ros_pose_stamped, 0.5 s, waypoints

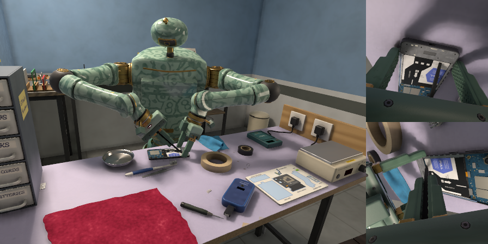R 511 -1 57, -6 71 -70, 7 -70 -71, 5. L 489 50 16, 7 -35 -94, 98 18 1, 74. Base. Camera 1277 -29 419, -94 9 -34, 8 100 5
right_pose: {position: {x: 0.5109, y: -0.0015, z: 0.0574}, orientation: {x: -0.921, y: -0.043, z: 0.012, w: 0.387}}
right_gripper: {position: 0.0052}
left_pose: {position: {x: 0.4894, y: 0.0498, z: 0.0164}, orientation: {x: 0.632, y: 0.754, z: -0.111, w: 0.140}}
left_gripper: {position: 0.0740}
base: {forward: 0.0000, left: 0.0000, turn_left: 0.000}

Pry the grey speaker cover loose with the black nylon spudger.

right_pose: {position: {x: 0.5101, y: 0.0027, z: 0.0566}, orientation: {x: -0.921, y: -0.043, z: 0.012, w: 0.387}}
right_gripper: {position: 0.0001}
left_pose: {position: {x: 0.4895, y: 0.0496, z: 0.0158}, orientation: {x: 0.632, y: 0.754, z: -0.111, w: 0.141}}
left_gripper: {position: 0.0715}
